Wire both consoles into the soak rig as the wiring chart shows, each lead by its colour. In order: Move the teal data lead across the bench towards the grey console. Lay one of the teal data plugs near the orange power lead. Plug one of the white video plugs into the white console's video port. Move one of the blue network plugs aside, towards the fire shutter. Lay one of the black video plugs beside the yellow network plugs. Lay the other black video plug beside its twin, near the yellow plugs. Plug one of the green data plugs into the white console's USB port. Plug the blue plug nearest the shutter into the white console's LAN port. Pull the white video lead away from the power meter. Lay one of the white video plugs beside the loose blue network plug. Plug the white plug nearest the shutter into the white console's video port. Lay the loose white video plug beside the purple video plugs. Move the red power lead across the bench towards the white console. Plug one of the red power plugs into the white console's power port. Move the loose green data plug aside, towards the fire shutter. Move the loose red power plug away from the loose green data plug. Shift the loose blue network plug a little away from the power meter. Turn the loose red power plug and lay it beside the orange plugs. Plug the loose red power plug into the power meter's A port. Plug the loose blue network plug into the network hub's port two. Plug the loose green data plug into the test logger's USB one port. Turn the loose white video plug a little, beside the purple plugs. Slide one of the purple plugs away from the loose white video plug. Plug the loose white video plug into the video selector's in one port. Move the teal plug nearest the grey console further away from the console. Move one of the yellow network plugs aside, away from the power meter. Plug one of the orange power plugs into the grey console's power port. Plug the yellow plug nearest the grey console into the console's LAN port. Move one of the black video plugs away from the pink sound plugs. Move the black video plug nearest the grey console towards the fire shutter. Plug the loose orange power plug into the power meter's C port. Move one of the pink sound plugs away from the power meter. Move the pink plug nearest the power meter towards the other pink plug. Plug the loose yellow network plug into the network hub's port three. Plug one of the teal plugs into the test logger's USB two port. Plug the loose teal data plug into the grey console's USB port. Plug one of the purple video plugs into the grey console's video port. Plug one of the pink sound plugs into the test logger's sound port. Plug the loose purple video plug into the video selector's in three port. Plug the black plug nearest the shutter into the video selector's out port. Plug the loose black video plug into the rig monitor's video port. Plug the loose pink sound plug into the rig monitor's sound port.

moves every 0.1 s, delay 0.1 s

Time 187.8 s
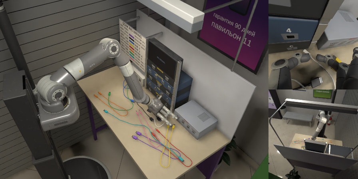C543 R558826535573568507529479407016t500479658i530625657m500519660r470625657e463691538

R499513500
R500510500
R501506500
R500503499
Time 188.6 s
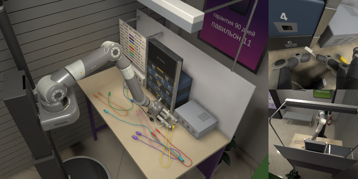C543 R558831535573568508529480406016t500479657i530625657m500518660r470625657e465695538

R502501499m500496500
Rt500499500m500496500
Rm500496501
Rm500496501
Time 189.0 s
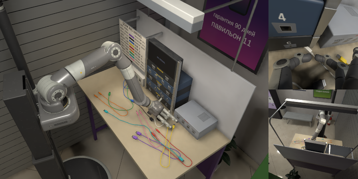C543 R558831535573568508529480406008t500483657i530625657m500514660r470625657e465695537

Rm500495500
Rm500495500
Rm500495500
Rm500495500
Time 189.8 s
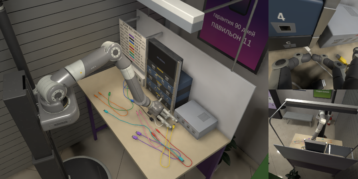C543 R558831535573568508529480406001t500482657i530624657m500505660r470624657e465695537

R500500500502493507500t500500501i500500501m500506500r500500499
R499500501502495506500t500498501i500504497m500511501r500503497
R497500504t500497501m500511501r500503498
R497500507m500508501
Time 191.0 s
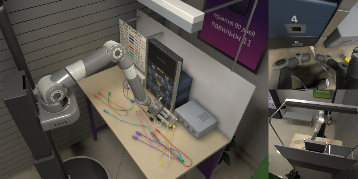C543 R556832538567573514537484408013t500481658i530625657m500517660r470625657e469691531

hold
R499500500
hold
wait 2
R501499498501503499500
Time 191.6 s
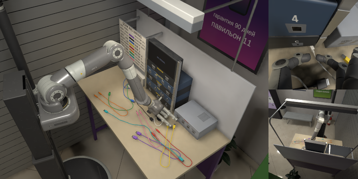C543 R556832538567573514537484408013t500481658i530625657m500517660r470625657e469691531

R502498497502506497500e493505511
R504498499r500501499
R506499502
R506500503r500500499
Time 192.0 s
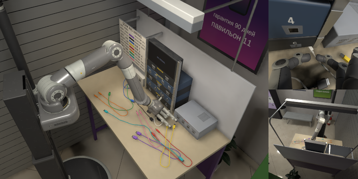C543 R557831538570571512532485406014t500481658i530625657m500517660r470625657e467692534

R504501503r500499500
R501502503
R500502501
R500501500
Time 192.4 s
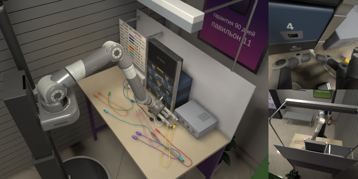C543 R559831539570571512532485406014t500480658i530625657m500517660r470624657e467693534

Rr500500501
hold
Rr500500501
Rt500504500m500496500
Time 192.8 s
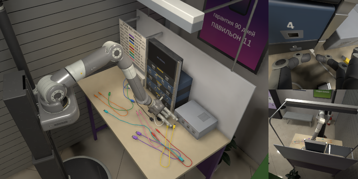C543 R558831539570571512532485406014t500480658i530625657m500517660r470625656e467694534

R501501500t500505500
Rm500496500
R501500500t500504500m500496501
R501500500t500504500m500496501
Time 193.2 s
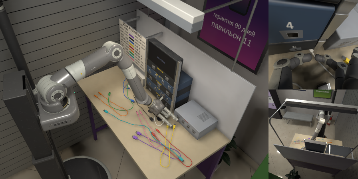C543 R559832539570571512531484406006t500484658i530625657m500514659r470623658e468694534

Rt500504500m500496500
Rt500499500m500495500
Rm500495500
Rt500500499m500499499
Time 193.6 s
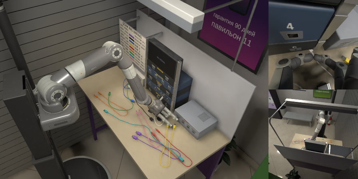C543 R559831539570571512532484406001t500487658i530625657m500511660r470623659e468694534

Rt500504498i500498501m500496497r500500499
Ri500496504m500496497r500498502
Ri500494505r500497503
Ri500492506r500497502
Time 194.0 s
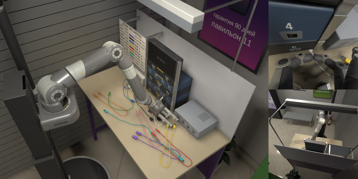C543 R559831539570571512532484406000t500487657i530623659m500510660r470621661e468694534

Rr500497502
Ri500494504r500497502
R500501500i500496503r500495504
R499500499499501500500r500495504
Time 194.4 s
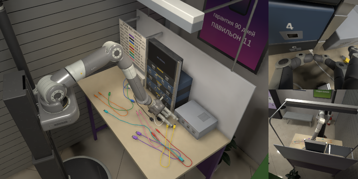C543 R559831539570571512532484406000t500488657i530614665m500510660r470617663e468694534

R498499498498502501500i500499501m500496498r500496503
R495499496497501502500t500502499i500499501m500495498r500498501
R493499493496500502500t500503499i500498501r500498501
R491499491497497503500t500504498i500495503m500494497r500496503
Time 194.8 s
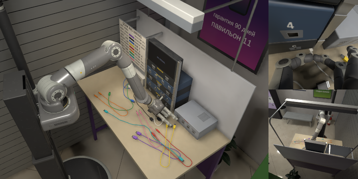C543 R558831538569572509531482406000t500488657i530612667m500508659r470613667e466693536

R490499490498494504500i500493504r500492505
R490498489498493503500t500505498i500492505m500493496r500492505
R491496489499492502500i500492505m500492496r500493504
R492492491500490502500t500506497i500492504m500491495r500494503
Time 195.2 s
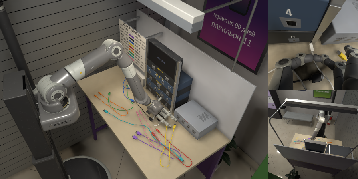C543 R553831534565575510538479410000t500489657i530605671m500508659r470606671e468688532

R494488493501490502500i500495502m500490494r500495503
R497491496t500507496i500497501m500489494r500495502
R499497498501498501500m500488493r500496502
Rt500508496i500499501r500497501
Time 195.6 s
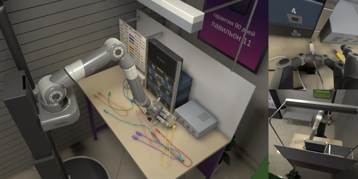C543 R550827531562577518549481415000t500489657i530597675m500508659r470600674e472682523

Rt500508495i500498501r500497501
hold
Rt500508495m500487492
hold
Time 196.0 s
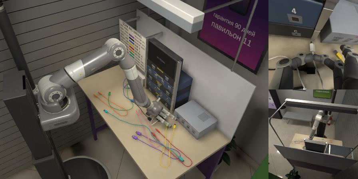C543 R550827531561577519550481415000t500489658i530596676m500508660r470595676e473682521

Ri500499500
R499497500
R496487502501500498500e494491504
R492476504503500496500e490482504
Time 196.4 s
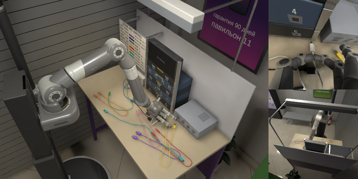C543 R550826531561577519550481415000t500489658i530594676m500508660r470595676e472681521

R487464505504501495500e486472502
R485455506505501494500e481465501
R483452509505501494500
R482452510505502494500
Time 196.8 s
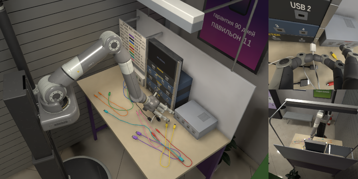C543 R545811533567571523548483414000t500489658i530594676m500508660r470595676e466669522

R482451512504502494500
R482451512504502495500
R482451513504502495500e466465500
R481452514504503495500
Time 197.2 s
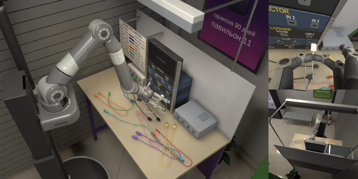C543 R538789538573563525544485411000t500489658i530594676m500508660r470595676e454652521

R481452515504503495500
R482452515503503495500
R482453515503503495500
R481453516503503496500
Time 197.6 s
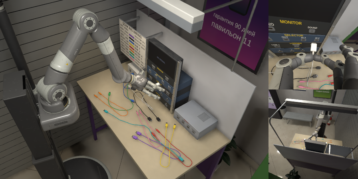C543 R529767544579556526539486409000t500489658i530594676m500508660r470595676e437638520

R481452516502504496500
R480452517502504496500
R481453518502504496500
R481454518502504496500
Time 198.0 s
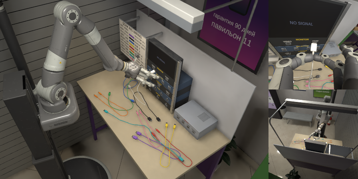C543 R521746552583550524534488407000t500489658i530594676m500508660r470595676e419626513

R481453518502504496500
R481453518502504496500
R481453520502504496500
R481453521502504497500
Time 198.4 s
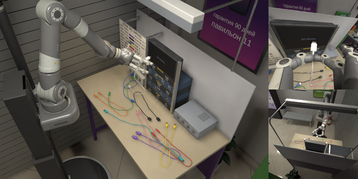C543 R512725559587544520528489405000t500489658i530594676m500508660r470595676e405619502

R481454521501504497500
R482454521501505497500
R483456522501505497500
R484459521501505497500
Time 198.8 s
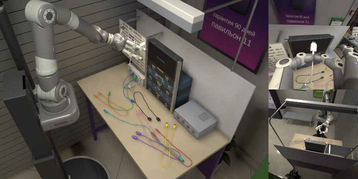C543 R504705568590540516521491403000t500489658i530594676m500508660r470595676e399616492

R487467518501504498500
R491475514500503498500
R495487508
R499496503500501499500
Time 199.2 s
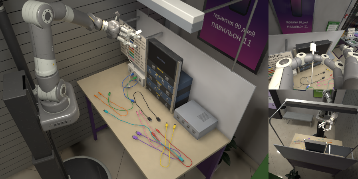C543 R498690575592537511515491402000t500489658i530594676m500508660r470595676e397616490

hold
hold
hold
hold
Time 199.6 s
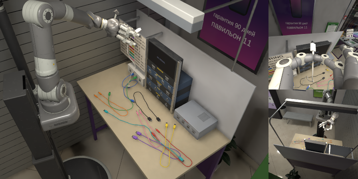C543 R497689576593537510514491401000t500489658i530594676m500508660r470595676e397616491

hold
hold
hold
hold
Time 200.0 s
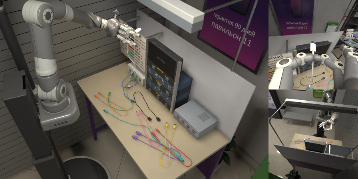C543 R497689576593537510514491401000t500489658i530594676m500508660r470595676e397616491

hold
hold
hold
R500495504
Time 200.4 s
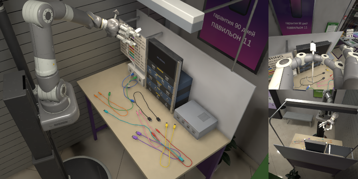C543 R497689576593537510514491401000t500489658i530594676m500508660r470595676e397616491

R499490510501500501500
R496486514
R494482517500500500500
R493480517
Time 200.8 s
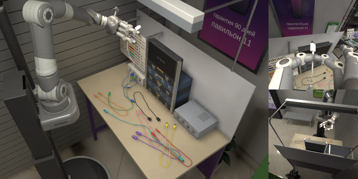C543 R497685580592537510514492401000t500489658i530594676m500508660r470595676e397616491

R492479517
R491478515
R490477513
R488478508
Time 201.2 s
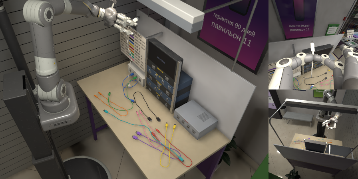C543 R493676587592537510514492401000t500489658i530594676m500508660r470595676e396616493

R488479503
R490484498
R492489495
R496495496
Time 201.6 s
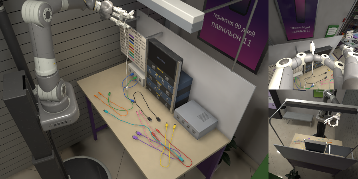C543 R488667589592537510514492401000t500489658i530594676m500508660r470595676e396616491

R499499498
hold
hold
hold
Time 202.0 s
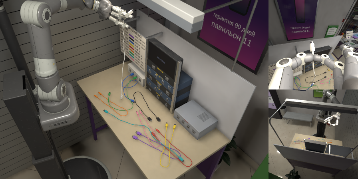C543 R487666588592537510514492401000t500489658i530594676m500508660r470595676e395616489

hold
hold
hold
hold
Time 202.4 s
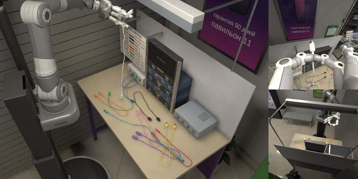C543 R487666588592537510514492401000t500489658i530594676m500508660r470595676e395616489

hold
R500499500
hold
hold
